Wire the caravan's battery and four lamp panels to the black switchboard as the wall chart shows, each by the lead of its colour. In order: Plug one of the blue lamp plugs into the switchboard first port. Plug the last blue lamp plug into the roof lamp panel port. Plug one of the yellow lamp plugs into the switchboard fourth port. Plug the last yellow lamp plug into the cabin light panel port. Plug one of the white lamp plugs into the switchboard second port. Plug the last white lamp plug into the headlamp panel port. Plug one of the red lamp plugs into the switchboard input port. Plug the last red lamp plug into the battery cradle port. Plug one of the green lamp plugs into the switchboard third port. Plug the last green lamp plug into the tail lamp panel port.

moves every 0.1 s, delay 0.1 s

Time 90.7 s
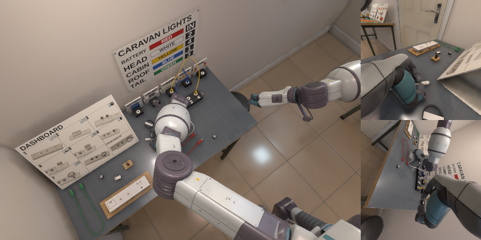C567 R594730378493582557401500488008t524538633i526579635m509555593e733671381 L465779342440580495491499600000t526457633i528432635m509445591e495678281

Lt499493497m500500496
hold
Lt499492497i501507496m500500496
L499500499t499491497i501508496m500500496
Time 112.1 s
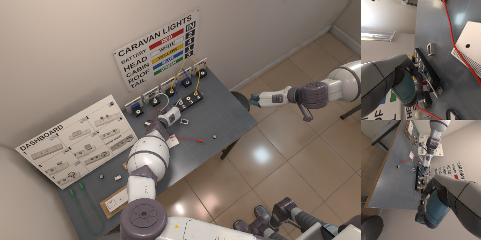C567 R595730378493581558401500488008t524538633i526579635m509555593e733671381 L483766380463565566413501451000t522456634i527432637m509445579e477660244

L498508501
L498508500
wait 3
L498505500t505480489i504519487
L498503500t503490494i502509493m500501505
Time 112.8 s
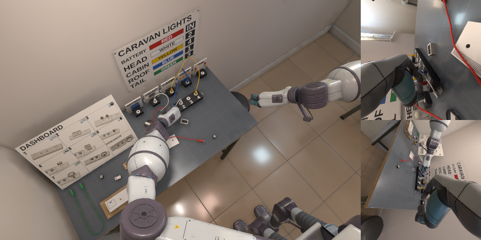C567 R595730378493582557401500488008t524538633i526579635m509555593e733671381 L483766380463565566413500450000t522456634i527432637m509445579e477660244

L498501500t503501499i500496497m500501511
Lt502507501i499490499m499499510
L500500500t502508501i499489500m499499508
Lm500500504
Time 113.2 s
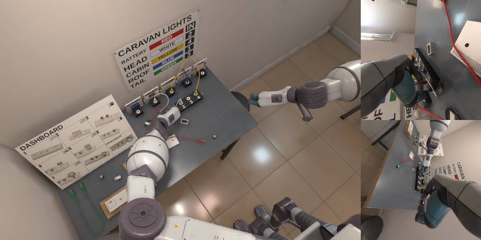C567 R594730378493582557401500488008t524538633i526579635m509555593e733671381 L483767380463565566413500450004t524459634i527425635m508445590e477659244

L500499500t500502499i499498500
Lt500500499i500501500
hold
hold
L505496493
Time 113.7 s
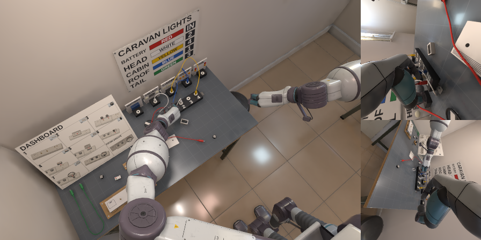C567 R594730378493582557401500488008t524538633i526579635m509555593e733671381 L483766380462565566413500450009t524463633i526421635m509445593e477659244

L509489486500500499500
L509479482498498494500
L509473483496496487500
L508470487493494481500e503454503
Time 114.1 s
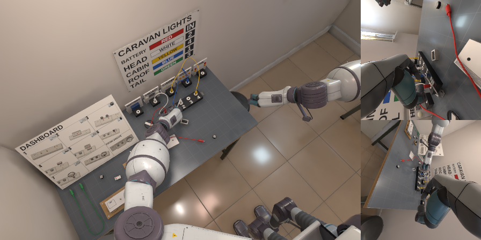C567 R594730378493582557401500488008t524538633i526579635m509555593e733671381 L486760374465568564414504449009t524463633i526421635m509445593e476655239

L507472489490493477500e506452508
L511478486489492475500e506462507
L516486481488492474500e504475501
L520497477486492475500e501489495
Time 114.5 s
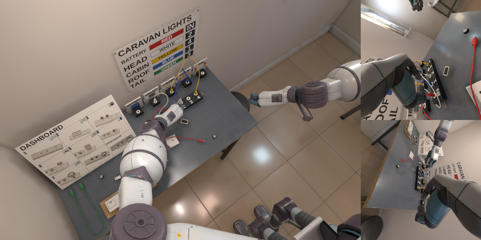C567 R594730379493582557401500488008t524538633i526579635m509555593e733671381 L492750368485585551425524438009t524463633i526421635m509445593e478638239

L521502476485492476500e499498492
L521505477485491477500e499500493
L522508478484491477500e499502495
L522511478483491478500e499505499
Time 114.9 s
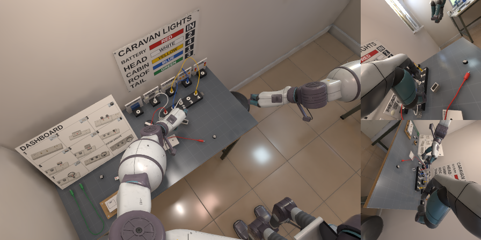C567 R594730378493581558401500488008t524538633i526579635m509555593e733671381 L502751357511594531445532423009t524463633i526421635m509445593e478636235

L522513479482491479500e499506500
L521514480482491480500e499508502
L520517481481490481500e499510503
L518523484480490481500e500513511
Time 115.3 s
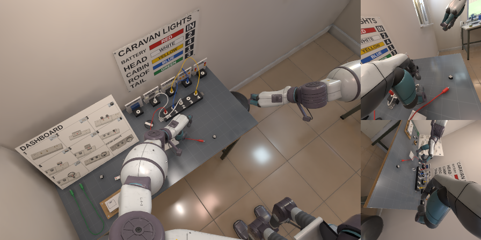C567 R594730378493582557401500488008t524538633i526579635m509555593e733671381 L512756346536593510465523409009t524463633i526421635m509445593e477638235

L515526490481490483500e501515517
L511529494483492486500e502516521
L506527498486493490500e502517519
L505526499492496494500e500522509
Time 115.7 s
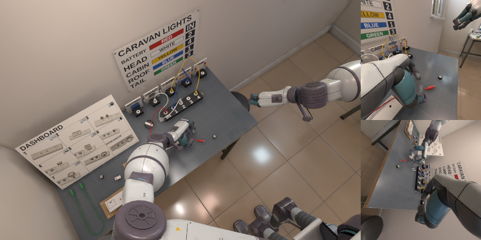C567 R594730378493582557401500488008t524538633i526579635m509555593e733671381 L519767342557582492481504402009t524463633i526421635m509445593e477644241

L504521499e499521501
L502512498e499513498
Le499505497
L500501500
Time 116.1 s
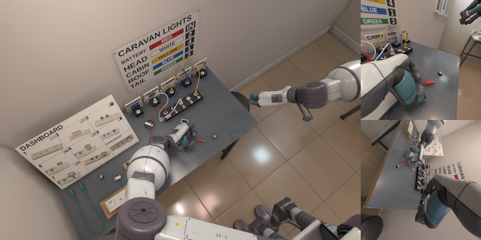C567 R594730378493582558401500488008t524538633i526579635m509555593e733671381 L520774341560579490483500401009t524463633i526421635m509445593e477652244

hold
L501500501
L508501501e499505496
L514503501500499500500e499508494
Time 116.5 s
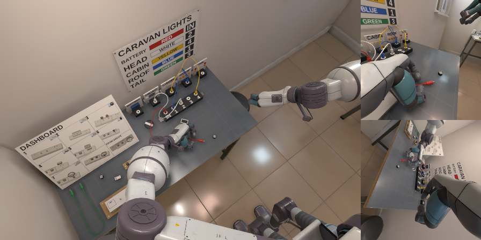C567 R594730378493582557401500488008t524538633i526579635m509555593e733671381 L521774341560580490483500401009t524463633i526421635m509445593e477652243

L516506499e499511494
L514508499e499513494
L509511498e499515495
L503509499e499512495
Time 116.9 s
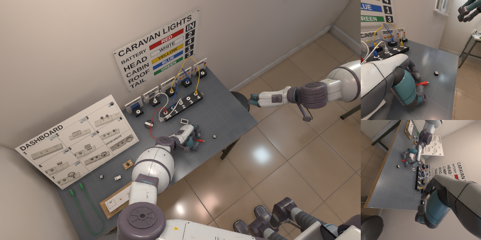C567 R594730378493582557401500488008t524538633i526579635m509555593e733671381 L527777341560580490484500401009t524463633i526421635m509445593e477657241

L500505500e499507496
hold
Lt499500501
hold
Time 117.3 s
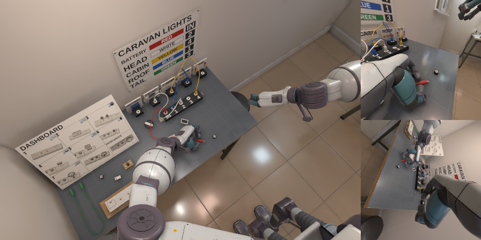C567 R594730378493582557401500488008t524538633i526579635m509555593e733671381 L527778341560580490484500401008t525462632i526421635m509445593e476660240

Li500502500
Lt499496501i500505500
hold
Li501505500
Lt499497500i501505500
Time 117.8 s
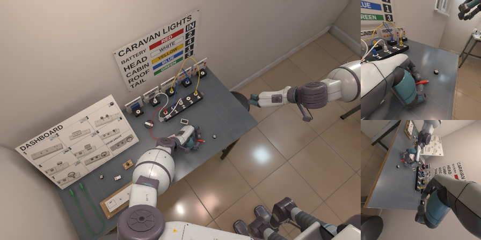C567 R594730378493582557401500488008t524538633i526579635m509555593e733671381 L527778341560580490484500401004t526460633i527426635m509445593e476660240

L501503501t499497500i501505500
Lt498497500i500505500
Lt498496500i500505500
Lt499500500i500501500
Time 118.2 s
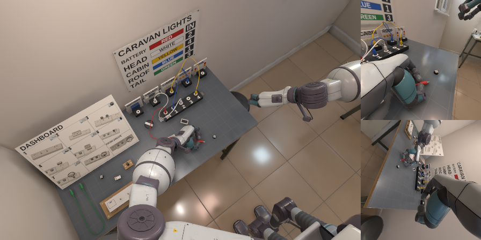C567 R594730378493582557401500488008t524538633i526579635m509555593e733671381 L527778341560580490484500401000t526459633i527431636m509445593e476660240

Lt499497499i501502498m500500498
Lt499494497i501505496m500501496
hold
Lt499493498i501506498m500500496
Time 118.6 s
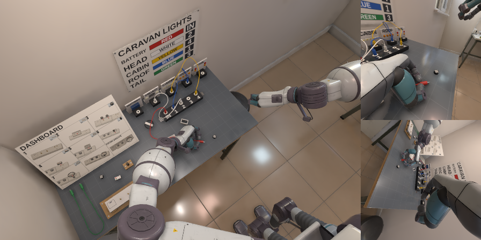C567 R594730378493582557401500488008t524538633i526579635m509555593e733671381 L527778341560580490484500401000t526458632i528432635m509446590e476660240

Lm500500496
Lm500500496
Lt499492498i501506497m500500496
Lm500500496
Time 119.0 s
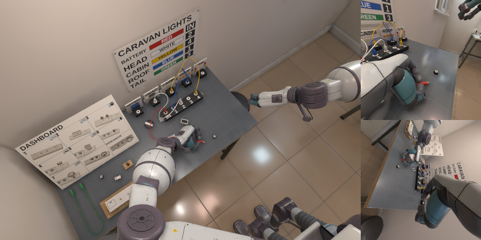C567 R594730378493582557401500488008t524538633i526579635m509555593e733671381 L527778341560580490484500401000t526458633i528433635m509446585e476660240

L500501501t499491497i501507496m500500496
L500491501t500491496m500500497e499496494
L500479501502501502500i502508495m500499498e498491487
L497463501506503506500t501492497i502507496m500499498e497485477
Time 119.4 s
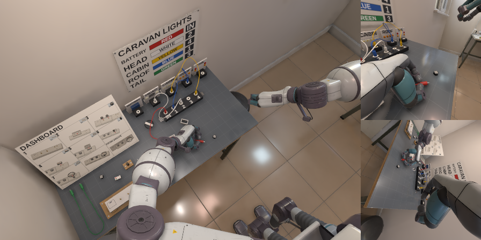C567 R594730379493582557401500488008t524538633i526579635m509555593e733671381 L527776341559580490484500401000t525458633i527432636m509446580e476659239

L494452500510506509500t501495498i501504497m500498498e496484467
L490444501512507512500m500499499e497482464
L486442501513508514500e498480464
L482440504513508514500i500504498e500479468
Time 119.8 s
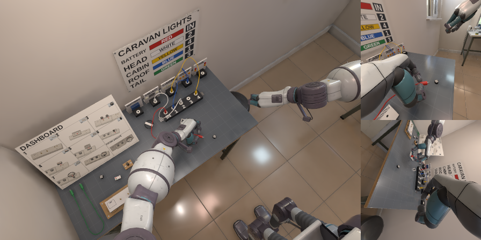C567 R594730378493582558401500488008t524538633i526579635m509555593e733671381 L523755342546589499475512404000t525457633i528432635m509444578e475652226

L479445505512507514500i500505498e501482473
L471448511513507515500t501494497i501506497
L464457514512507515500t501493497i502507496
L456466520512507516500i501506497
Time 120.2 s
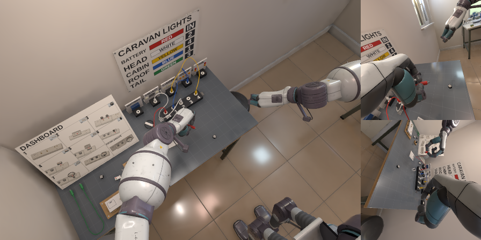C567 R594730378493582557401500488008t524538633i526579635m509555593e733671381 L512733346526596514461523411000t525457633i527432636m509444578e475644214

L452477524511507517500t500496499i500504498
L449488528511506517500
L448494529511506517500t500495498i501505497
L448500529510505518500t501494497i501506496
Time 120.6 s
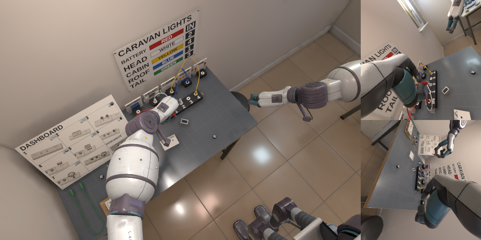C567 R594730378493582557401500488008t524538633i526579635m509555593e733671381 L490724357504596529446526420000t525457633i527432636m509444578e475644215

L448503528510505518500t501493497i501507496
L449510528510505519500t501492497i501508496
L450518526510504519500t501491496i502509495
L456530522509503520500
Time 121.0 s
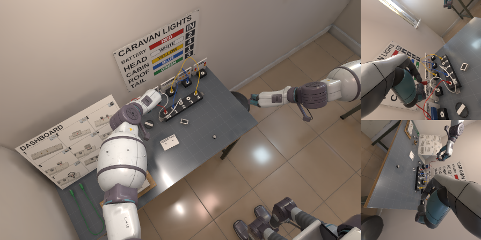C567 R594730378493582557401500488008t524538633i526579635m509555593e733671381 L467726370483589543433522429000t525457633i527432636m509444578e475651223

L462541517508503520500t501490496i502510495
L471550513508503521500
L478555510508503520500
L485552507506502518500
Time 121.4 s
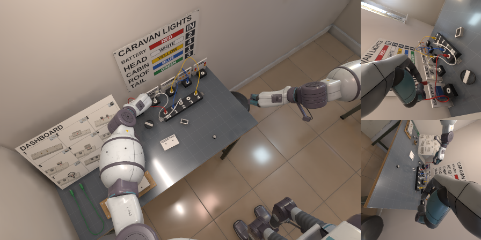C567 R594730378493582557401500488008t524538633i526579635m509555593e733671381 L451743378462575554425509435000t525457633i527432636m509444578e475664230

L491545506504501515500
L495533506503500509500
L498525504
L499514502t501491496
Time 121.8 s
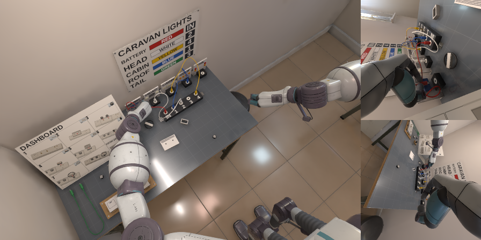C567 R594730378493582557401500488008t524538633i526579635m509555593e733671381 L446759381451565559423500436000t525457634i527432636m509444578e477678233

Lt500494497i501507496
Lt500495498i501506497
hold
hold
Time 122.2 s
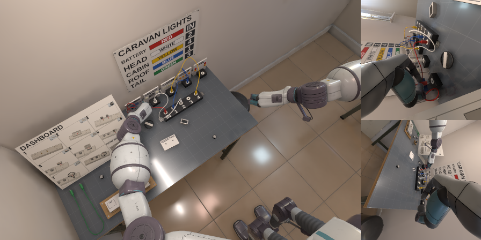C567 R594730378493582557401500488008t524538633i526579635m509555593e733671381 L446762381451564559423500436000t525457634i527432636m509444578e478681234

L502503502503501501500t500494497i501507496m500500501
L503504503506500502500t501491496i502510495
L502505501505500502500t501489495i502511494
hold
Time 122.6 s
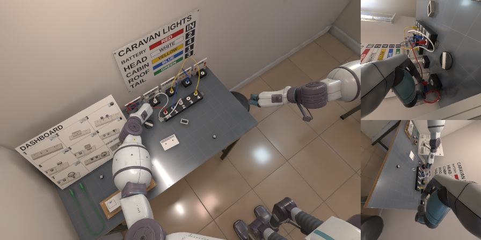C567 R594730378493582557401500488008t524538633i526579635m509555593e733671381 L447763382450561562423502436000t524457634i527432637m509444579e479685233

Lm500500499
hold
L500500500501500500500
L501501500504500499500
L500502498506500498500
